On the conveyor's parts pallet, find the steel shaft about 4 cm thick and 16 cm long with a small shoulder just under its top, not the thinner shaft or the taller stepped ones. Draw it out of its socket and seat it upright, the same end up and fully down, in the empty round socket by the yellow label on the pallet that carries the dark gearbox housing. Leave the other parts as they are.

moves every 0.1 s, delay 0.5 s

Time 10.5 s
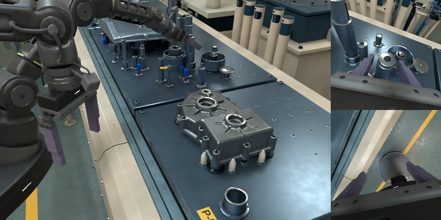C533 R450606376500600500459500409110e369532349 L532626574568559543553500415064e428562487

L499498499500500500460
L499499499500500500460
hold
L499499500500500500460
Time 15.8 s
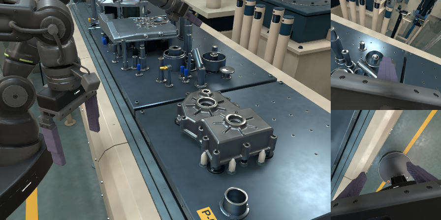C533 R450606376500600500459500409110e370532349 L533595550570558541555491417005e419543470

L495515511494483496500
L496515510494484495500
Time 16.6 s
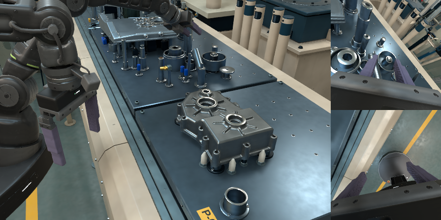C533 R450606376500600500459500409110e369532349 L529609562553560560584467458045e433549465

L500520504496490497500
L499519504497494499500
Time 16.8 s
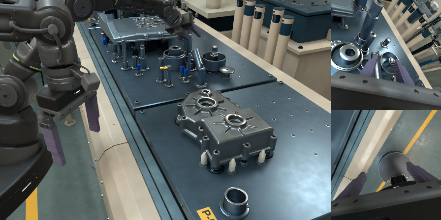C533 R450606376500600500459500409110e369532349 L529613564548562563588462471045e437553463

L500516503499498500500
L500508502
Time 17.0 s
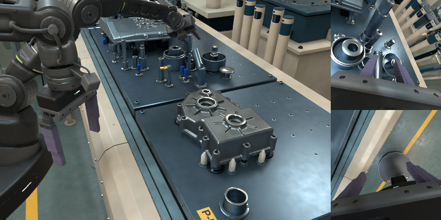C533 R450606376500600500459500409110e369532349 L529617565542563565589457484045e442557462

hold
hold
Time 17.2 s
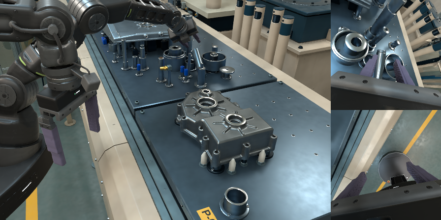C533 R450606376500600500459500409110e369532349 L529622566538565566589455494045e446561462

hold
hold
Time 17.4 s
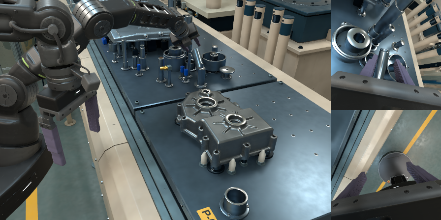C533 R450606376500600500459500409110e369532349 L530627567535566567589454498045e447563462

L501503504
L504508509500501501500
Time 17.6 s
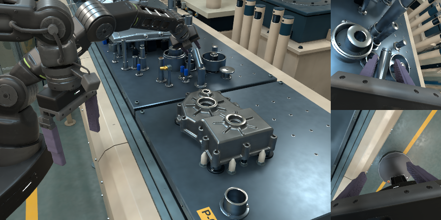C533 R450606376500600500459500409110e369532349 L530628567536565567589454498045e448564463

L506511513500501503500
L507512515501501503500
L505510512
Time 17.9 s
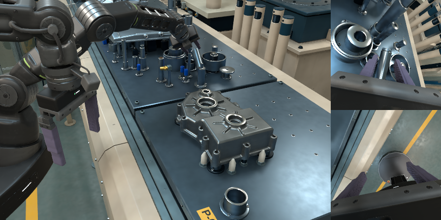C533 R450606376500600500459500409110e369532349 L530628567536565567589454498045e448564462

L503507509
L503506507
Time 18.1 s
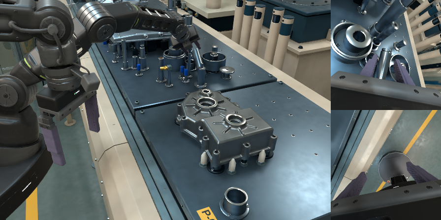C533 R450606376500600500459500409110e369532349 L531630570535566566590456497045e449567465

L503506507
L502506507
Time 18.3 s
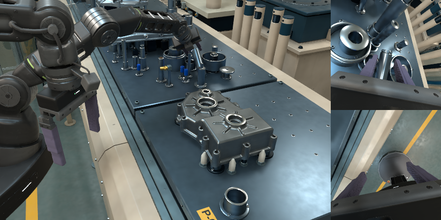C533 R450606376500600500459500409110e369532349 L533634573534567566591458496045e450572468

L502505506
L501503503
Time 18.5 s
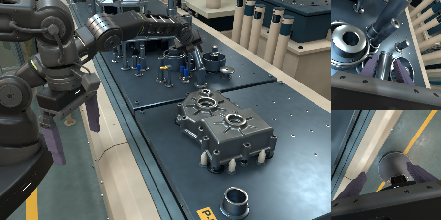C533 R450606376500600500459500409110e369532349 L534635575534566567591458496045e451576471

hold
hold
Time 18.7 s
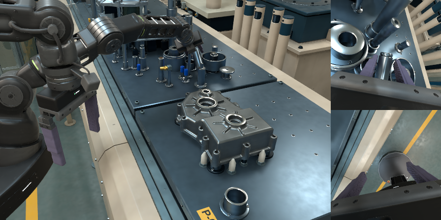C533 R450606376500600500459500409110e369532349 L535637577534566567590458496045e451579473

hold
hold
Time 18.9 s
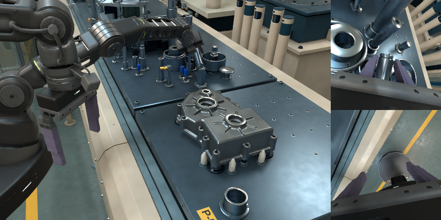C533 R450606376500600500459500409110e369532349 L536638578534566567590458496045e452582474

L498499499500500500460
L498499499500500500460
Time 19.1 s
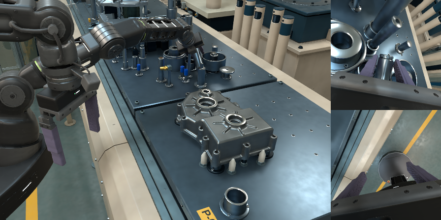C533 R450606376500600500459500409110e369532349 L536638579534566567590457496045e451583475

L498499499500500500460
L498499499500500500460
L500499499500500500462
hold
L500494497500502500500
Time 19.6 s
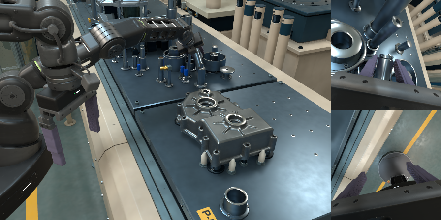C533 R450606376500600500459500409110e369532349 L536638578534566567590457496045e451583475

L501486492501505501500
L502478487502508502500
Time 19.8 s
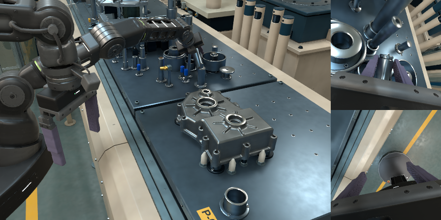C533 R450606376500600500459500409110e369532349 L535638579534566567590457496038e451582474

L502474484502509502500
L502476484502508501500
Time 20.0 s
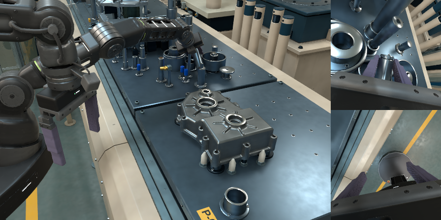C533 R450606376500600500459500409110e369532349 L535638579534566567590457496038e451583475

L501479485501507502500
L501480484501507503500
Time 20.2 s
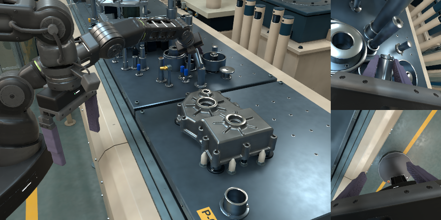C533 R450606376500600500459500409110e369532349 L535638578535567566591458495038e451580474

L501482483502507503500
L501481482502507504500
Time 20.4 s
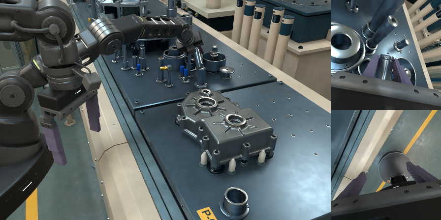C533 R450606376500600500459500409110e369532348 L536633574538566564591461486037e450575472

L501483481501507505500
L501485481501506505500
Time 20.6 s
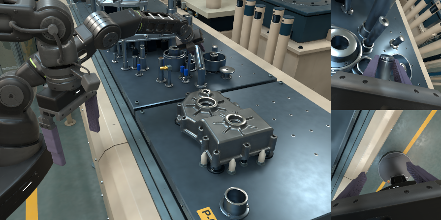C533 R450606376500600500459500409110e369532348 L537631572540566563591462482037e448571470

L501487481501506506500
L501488480502505506500
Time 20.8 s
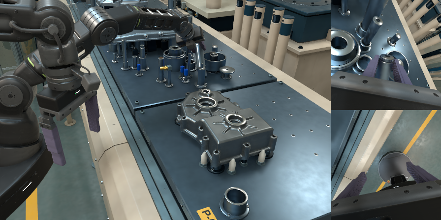C533 R450606376500600500459500409110e369532349 L537628568542567561591466476037e447567469

L501490480505504505500
L501491479509504504500
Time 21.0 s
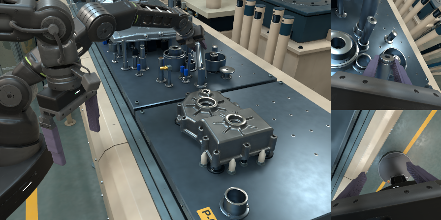C533 R450606376500600500459500409110e369532349 L538625564542568560591470470037e446564467

L501493479512503503500
L500491483511502501500
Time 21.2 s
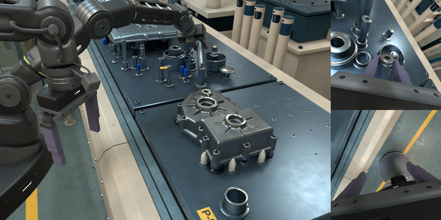C533 R450606376500600500459500409110e369532349 L538623560542569559590475465037e445562466

L499488491
L498482500501500499500
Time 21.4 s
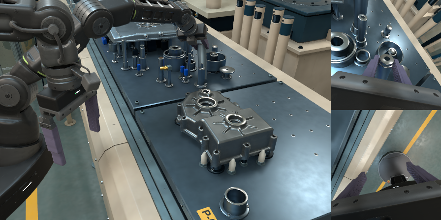C533 R450606376500600500459500409110e369532349 L539621555540569560590482460037e445560462

L497473502502500500500
L498464499505500500500
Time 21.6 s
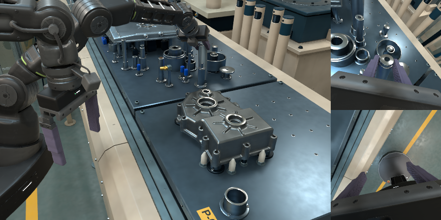C533 R450606376500600500459500409110e369532349 L540620552540566564589487457037e446558456

L498459497506500500500
L499457497506501499500
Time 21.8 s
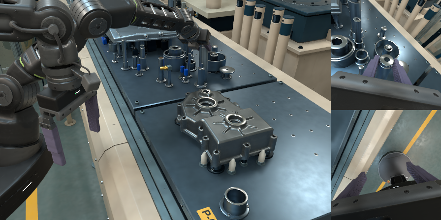C533 R450606376500600500459500409110e369532349 L540619548540561568589491455037e446557452

L498457500506501499500
L498461501506501500500
